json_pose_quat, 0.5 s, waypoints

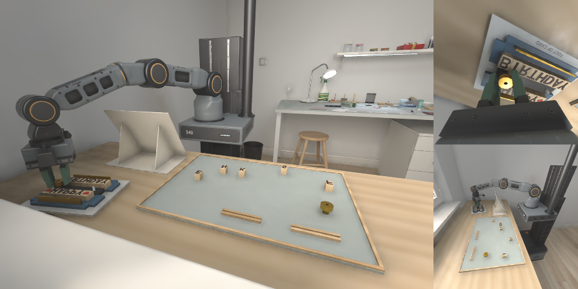R 668 -203 47, 0 -1 -100, -70 71 -1, 24. Base. Camera 996 362 312, -89 -31 -33, -32 95 -1
{"arm": {"position": [0.668, -0.203, 0.047], "rotation": [0.000, 0.380, -0.925, 0.004], "gripper": 0.024}, "base": [0.000, 0.000, 0.000]}

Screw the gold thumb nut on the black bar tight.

{"arm": {"position": [0.668, -0.202, 0.047], "rotation": [-0.007, 0.042, -0.999, 0.003], "gripper": 0.000}}
